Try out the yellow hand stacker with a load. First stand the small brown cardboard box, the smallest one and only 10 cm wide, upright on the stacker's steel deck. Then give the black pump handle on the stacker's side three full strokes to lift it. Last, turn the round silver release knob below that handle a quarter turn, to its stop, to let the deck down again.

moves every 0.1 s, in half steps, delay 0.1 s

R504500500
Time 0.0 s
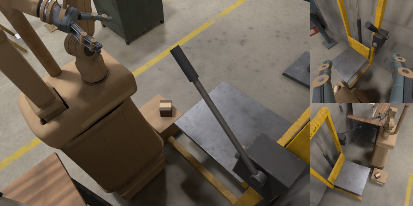C553 R452584375587549490489501401106t500437622i510562623m490562623e431563426

R508512504502492502500
R516532512502482502500
R526554518504468504500
R534574527506456506500
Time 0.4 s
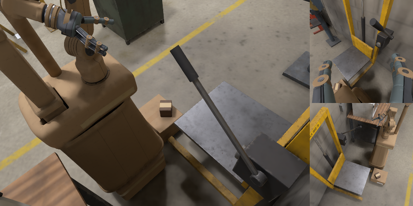C553 R456593378586551508507503400106t500437622i510562623m490562623e426562425

R539592535504446508500
R547604541504442510500
R551608549502442512500
R551606555500444512500
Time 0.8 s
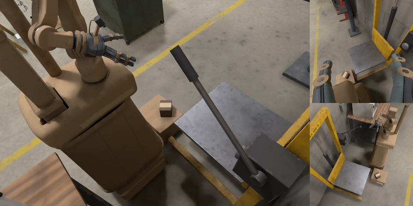C553 R464613387573554541544507411106t500436622i510562623m490562623e417558411

R551602563500448512500
R549600569500452512500
R545598575498456512500
R539598579494460512500
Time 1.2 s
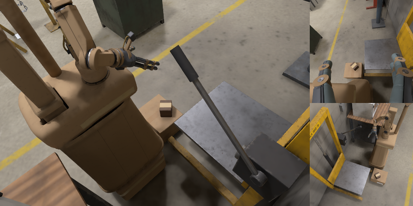C553 R474635403548559565574513434106t500436622i510562623m490562623e428560392

R532596581492462512500
R528596585492464512500
R526596587492468510500
R522596586490472508500
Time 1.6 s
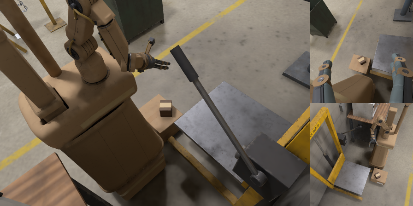C553 R480657422523566572588517456106t500436622i510562623m490562623e450570389

R516594586488474506500
R512594588486476504500
R510594590486480502500
R508594590488482498500
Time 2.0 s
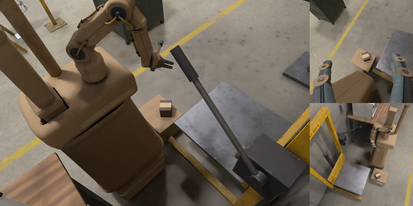C553 R483681444505574567595517473106t500436622i510562623m490562623e467585403

R506594590488484494500
R502592592488486492500
R498590592490486490500
R494588592492488488500
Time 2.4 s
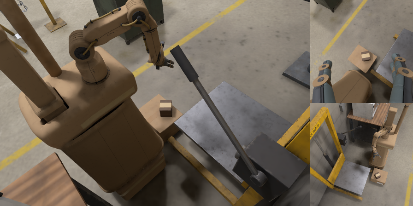C553 R482702464501580561598510484106t500436622i510562623m490562623e471602423

R490580584492490486500
R487568572494492486500
R489552556496494490500
R493536538496496492500
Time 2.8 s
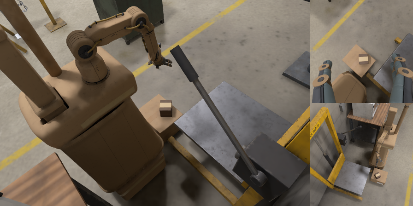C553 R479715477504582557599502490106t500436622i510562623m490562623e466617437

R498520520498498494500
R500508508
hold
hold
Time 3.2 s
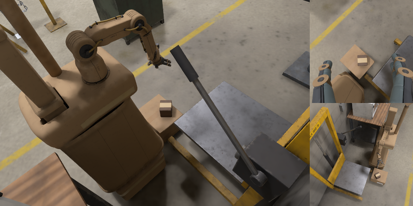C553 R479718480506583556600500491106t500436622i510562623m490562623e464620439

hold
hold
hold
R504498498
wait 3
R502502498
R502506498e500506500
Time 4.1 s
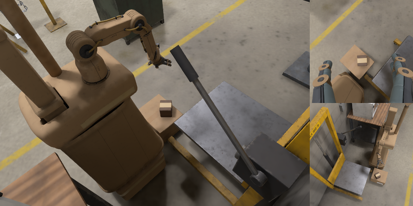C553 R479717480506583556600500491106t500436622i510562623m490562623e464620439

R502514500e500514500
R500520500e500520500
R500526498e500526500
R502532498e500532500
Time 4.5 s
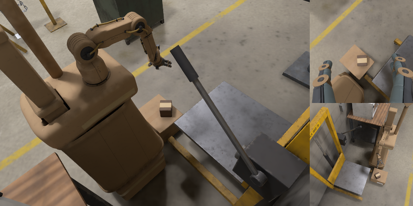C553 R479721480506583556600500491106t500436622i510562623m490562623e464624439

R502538500e500540500
R502544500e500544500
R500548498e500548498
R502540498e500542500
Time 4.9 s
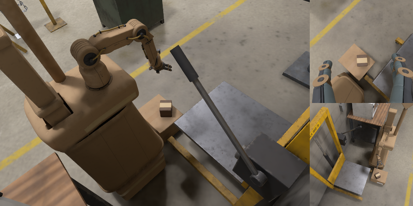C553 R479731480506583556600500491106t500436622i510562623m490562623e464634439

R502534500e500536500
R502530500e500530500
R500532498e500532500
R500532498e502532500
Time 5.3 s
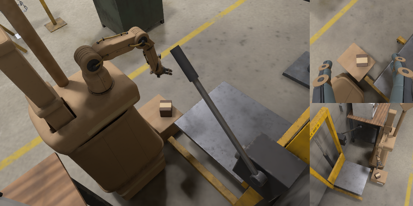C553 R479739480506583556600500491106t500436622i510562623m490562623e464641439

R502536500e502536498
R502540500e500542500
R500536498e500536500
R500534498e500534500
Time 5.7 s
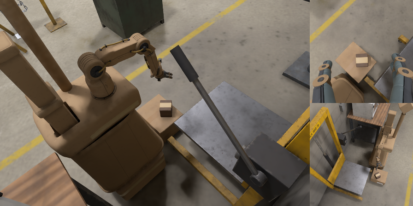C553 R479747480506583556600500491106t500436622i510562623m490562623e464649439

R502536500e500536500
R502536500e502536498
R500540500e500540500
R500540498e500540500
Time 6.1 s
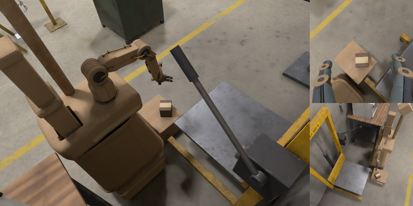C553 R479755480506583556600500491106t500436622i510562623m490562623e464658439

R502538498e500538500
R502538500e502540498
R502538500e500538500
R500538498e500538500
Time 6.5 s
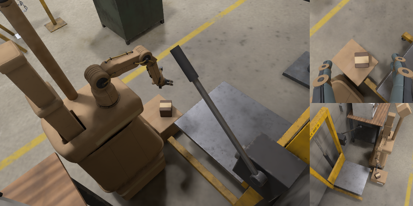C553 R479763480506583556600500491106t500436622i510562623m490562623e464667439

R500538498e500538500
R502538500e500540500
R502534500e500536500
R500532500e500532500
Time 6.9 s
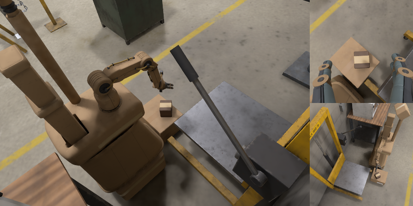C553 R479772480506583556600500491106t500436622i510562623m490562623e464675439

R500534498e500534500
R500532498e502534500
R502536500e502536498
R502542500e500544500
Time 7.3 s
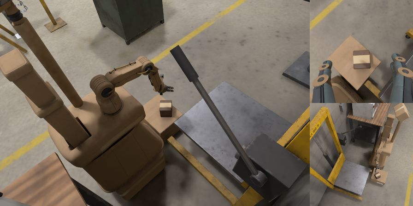C553 R479779480506583556600500490106t500436622i510562623m490562623e464682439

R500538500e500538500
R500536500e500536500
R500536500e500536500
R502538498e500538500
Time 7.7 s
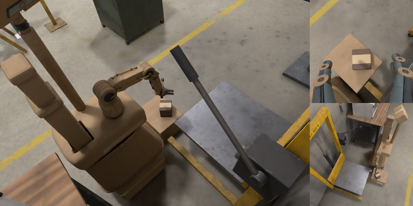C553 R479788480506583556600500491106t500436622i510562623m490562623e464691439

R502538498e502538498
R500542500e500542500
R500540500e500542500
R502536500e500536500
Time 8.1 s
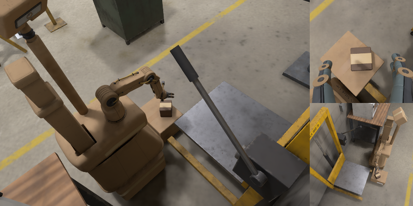C553 R479798480506583556600500491106t500436622i510562623m490562623e464700439

R502536498e502538500
R500542498e500542500
R500540500e500540500
R500536500e502536498
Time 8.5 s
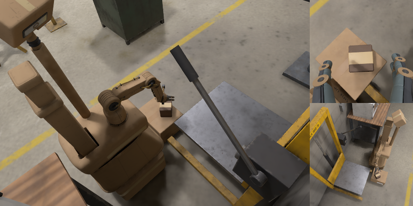C553 R479806480506583556600500490106t500436622i510562623m490562623e464709439

R500532500e502534500
R502528500e502528498
R500522500e500522500
R500516500e500516500
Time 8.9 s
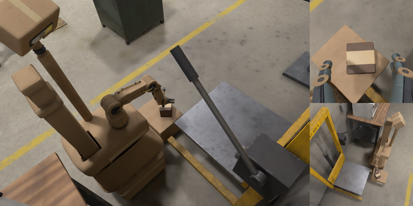C553 R479813480506583556600500490106t500436622i510562623m490562623e464715439

hold
hold
hold
hold
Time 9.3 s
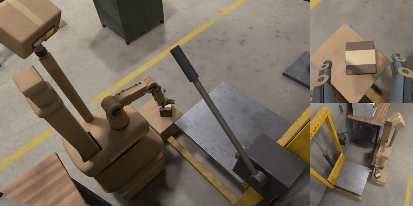C553 R479814480506583556600500490106t500436622i510562623m490562623e464716439

R500502498
R500510498e500510500
R502520500e502522498
R502522500e500522500
R500512500
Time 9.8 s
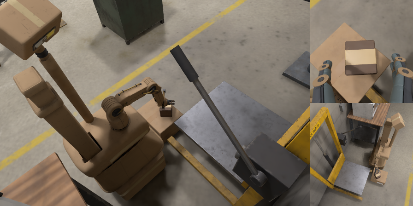C553 R479817480506583556600500491106t500436622i510562623m490562623e464719439

hold
hold
hold
R500516502
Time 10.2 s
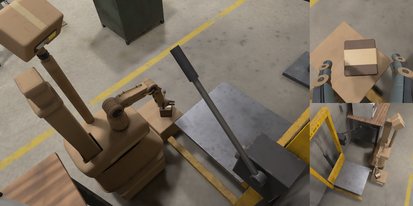C553 R479817480506583556600500490106t500436622i510562623m490562623e464719439

R500534508500498500500
R500542510
R498544510
R498544512502500500500
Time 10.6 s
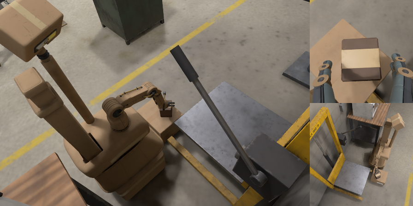C553 R479826482505583556600500491106t500436622i510562623m490562623e462729439

R500540512
R500534508500498500500
R500524506t500503500i500497500m500497500
R502512504t500505500i500495500m500495500
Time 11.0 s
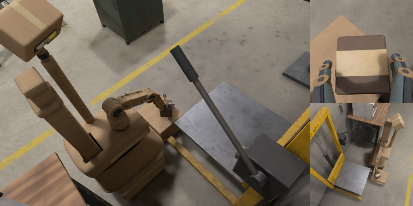C553 R478833484504582556600500493106t500437622i510562623m490562623e459738438

R502504500t500505500
Rt500504500i500496500m500496500
Rt500504500i500496500m500496500
Ri500496500m500496500
Rt500503500i500496500m500496500
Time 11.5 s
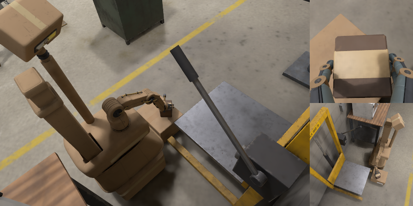C553 R479834484504582556600500492093t500445623i510553624m490553624e459739438

Rt500503500i500496500m500496500
Ri500496500m500496500
Rt500503500i500496500m500496500
Rt500503500i500501500m500501500
Rt500504501i500497501m500497501
Rt500518501i500486501m500486501
Rt500531499i500474500m500474500
Rt500535497i500472499m500472499
Rt500535496i500471498m500471498
hold
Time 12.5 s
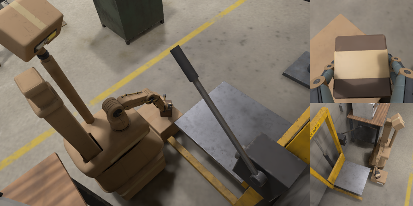C553 R479834484505582556600500492082t500452623i510548624m490548624e459739438

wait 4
R500500500
R498500500
hold
hold
R502476498
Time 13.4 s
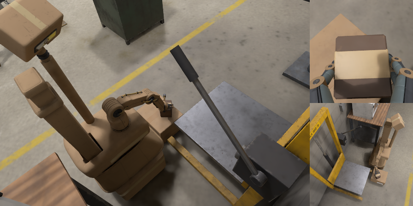C553 R478834484505582556600500492082t500452622i510549623m490549623e458739438

R506450494
R510426492500502502500
R516406488500504502500
R526394478500508500500
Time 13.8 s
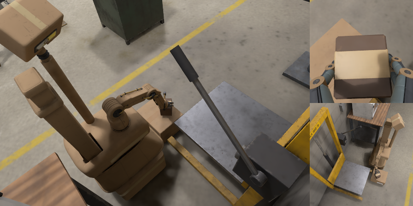C553 R480822483505583556600500491082t500452622i510549623m490548623e463722440

R537390471502512500500
R551396463502518500500
R563406453500524500500
R577428441500530502500
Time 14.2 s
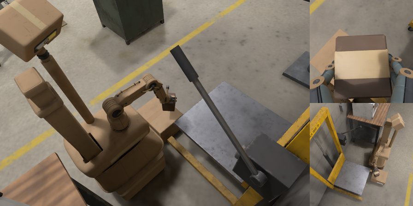C553 R489799476512582556598500480082t500452622i510549623m490548623e466700433

R589454432500532502500
R597476426500536500500
R599490422500538498500
R599496422500538498500
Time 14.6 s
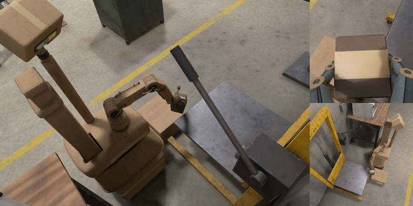C553 R511790458526582551588501453082t500452622i510549623m490548623e470698421

R601498424498536500500
R599502426498536500500
R591506432500534498500
R573516445500526498500
